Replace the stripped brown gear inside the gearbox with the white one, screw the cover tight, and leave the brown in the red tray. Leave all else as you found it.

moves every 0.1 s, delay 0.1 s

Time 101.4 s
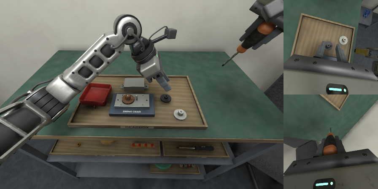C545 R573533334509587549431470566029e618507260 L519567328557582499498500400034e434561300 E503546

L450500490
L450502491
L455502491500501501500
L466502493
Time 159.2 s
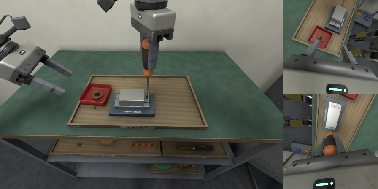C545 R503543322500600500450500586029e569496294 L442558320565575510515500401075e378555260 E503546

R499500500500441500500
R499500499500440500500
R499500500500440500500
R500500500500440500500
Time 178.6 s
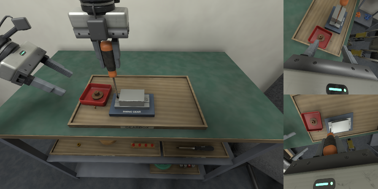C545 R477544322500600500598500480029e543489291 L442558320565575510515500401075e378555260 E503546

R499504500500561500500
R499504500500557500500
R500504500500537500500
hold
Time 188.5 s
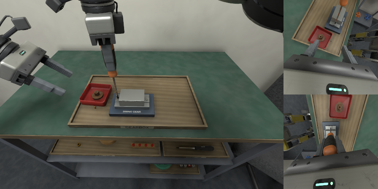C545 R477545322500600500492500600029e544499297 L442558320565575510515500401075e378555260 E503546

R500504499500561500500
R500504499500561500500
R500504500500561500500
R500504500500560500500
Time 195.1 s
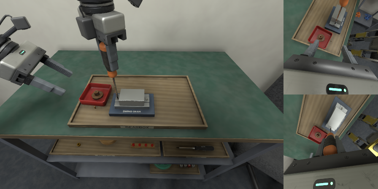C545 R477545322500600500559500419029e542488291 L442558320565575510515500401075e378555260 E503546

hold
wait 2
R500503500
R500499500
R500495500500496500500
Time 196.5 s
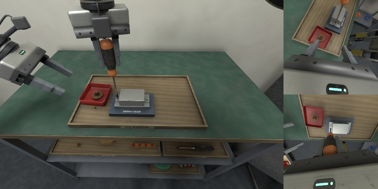C545 R477543322500600500594500534029e544493294 L442558320565575510515500401075e378555260 E503546

R500500500500440500500
R500500501500441500500
R500500501500441500500
R500500500500440500500
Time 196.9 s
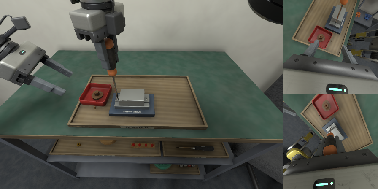C545 R477543322500600500534500594029e544497296 L442558320565575510515500401075e378555260 E503546

R500500500500440500500
R500500500500440500500
R499500500500441500500
R499500500500441500500
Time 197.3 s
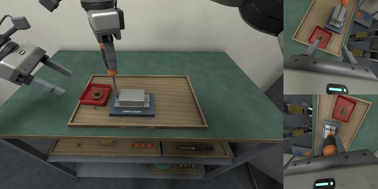C545 R477543322500600500441500580029e544501297 L442558320565575510515500401075e378555260 E503546

R499500500500440500500
R500500501500440500500
R500500500500441500500
R499500500500441500500
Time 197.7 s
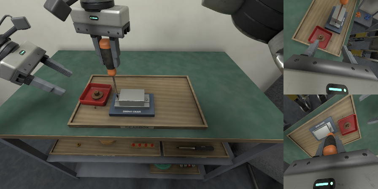C545 R477543322500600500401500517029e543504298 L442558320565575510515500401075e378555260 E503546

R499500499500440500500
R500501499500444499500
R500504499500464500500
R500507500
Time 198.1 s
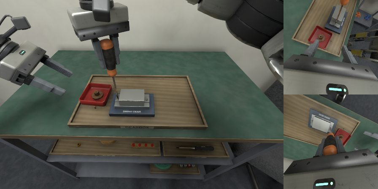C545 R477544322500600500420500440029e543506299 L442558320565575510515500401075e378555260 E503546

R500506501500498500500
hold
hold
hold
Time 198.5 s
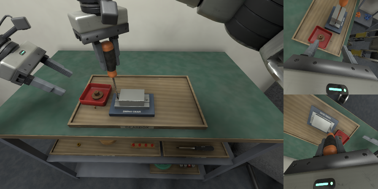C545 R477545322500600500423500436029e543507299 L442558320565575510515500401075e378555260 E503546

hold
R500504500
R500504500500514500500
R500504501500537500500
R500504501500553500500
R500504501500559500500e502493498
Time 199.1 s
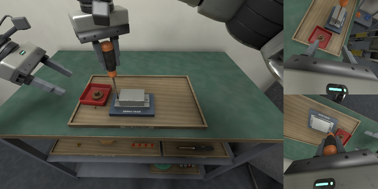C545 R477545322500600500410500456029e543506299 L442558320565575510515500401075e378555260 E503546

R501504501500560500500
R501504500500561500500
R501504500500561500500
R501504500500561500500
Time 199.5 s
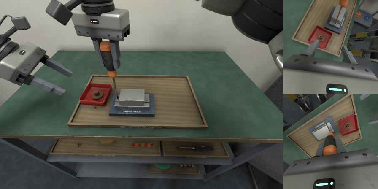C545 R477545322500600500413500548029e544503298 L442558320565575510515500401075e378555260 E503546

R500504500500561500500
R500504500500560500500
R500504500500560500500
R500504500500561500500
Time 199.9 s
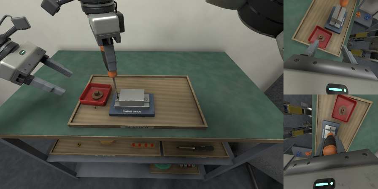C545 R477545322500600500470500595029e544501298 L442558320565575510515500401075e378555260 E503546

R500504500500561500500
R500504500500560500500
R500504500500560500500e500490496
R500504499500561500500
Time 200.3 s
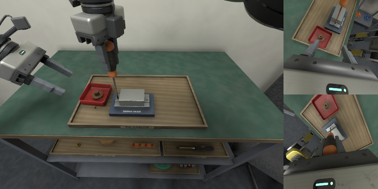C545 R477545322500600500553500585029e544498296 L442558320565575510515500401075e378555260 E503546

R500504499500561500500
R500504500500561500500
R499504500499561500500
R499504500499561500500
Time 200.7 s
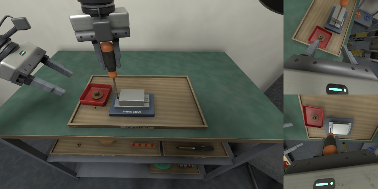C545 R477545322500600501600500504029e544493294 L442558320565575510515500401075e378555260 E503546

R499504500500562500500
R499504500500563500500
R499504500500562500500
R499504501500563500500e494488491
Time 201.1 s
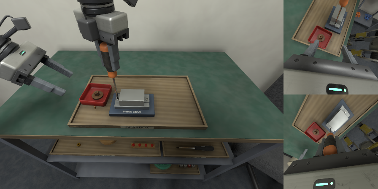C545 R477545322500600500568500427029e542489291 L442558320565575510515500401075e378555260 E503546

R499504501500551500500
R500504501500528500500
hold
hold
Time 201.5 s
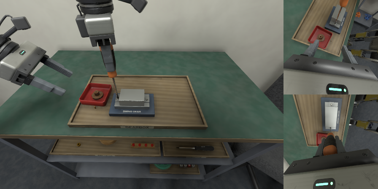C545 R477545322500600501523500403029e541486289 L442558320565575510515500401075e378555260 E503546

R500504500500499500500
R500504500500494500500
R500503500499494500500
R500501501
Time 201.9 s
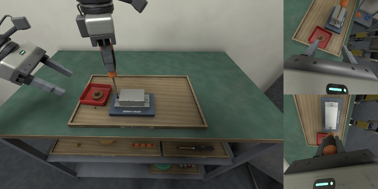C545 R477545322500600501526501403029e541486290 L442558320565575510515500401075e378555260 E503546

R500495500
R500488500500498500500
R500478499501489500500
R501474499500480500500
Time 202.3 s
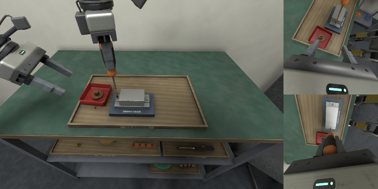C545 R477543322500600500530500404029e541486289 L442558320565575510515500401075e378555260 E503546

R504481500500476500500
R509492500500475500500
R517497500500474500500
R524496500500474500500
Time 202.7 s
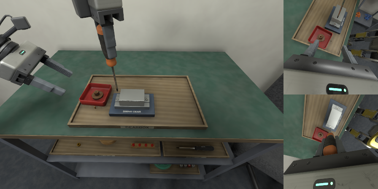C545 R479535321500600500563500422029e545485289 L442558320565575510515500401075e379555260 E503546

R529497500500474500500
R532499499500474500500
R533501499500474500500
R532502500500475499500
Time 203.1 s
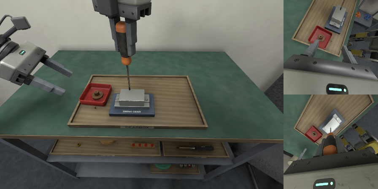C545 R490534321500600500585500447029e555485290 L442558320565575510515500401075e378555260 E503546

R526503500499475499500
R520503500499474500500
R512505500500474500500
R506508500500474500500
